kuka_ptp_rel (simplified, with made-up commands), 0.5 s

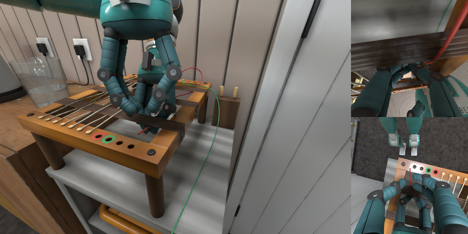R joints 102 13 -67 75 99 -102 -12, 374 104 190, -29 -8 -95, -11 99 -5, 13, tips 0 -15 145, 12 15 147, -12 15 146. L joints 88 41 -73 77 -74 100 -54, 432 118 114, -51 1 -86, -28 -95 16, 0, tips 0 6 147, 12 -4 148, -12 -3 147. Torso joints 452. Base. Head 12 30. Camera 194 19 279, 85 18 -50, 21 -98 0

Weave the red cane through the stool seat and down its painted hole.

R: PTP_REL {A1 -0.26, A2 -0.51, A3 -0.02, A4 -0.90, A5 0.25, A6 -0.11, A7 1.13}
